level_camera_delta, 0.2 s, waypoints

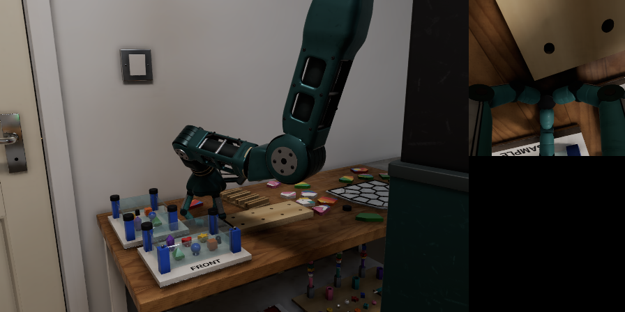R -78 381 880, 0 100 0, -37 0 -93, 19, tips 0 -18 135, 15 9 135, -15 9 135. Base. Camera 381, -1 22 98, 100 3 0

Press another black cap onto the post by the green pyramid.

R500498500500500500485t500507496i489494492m511493492 B500500500
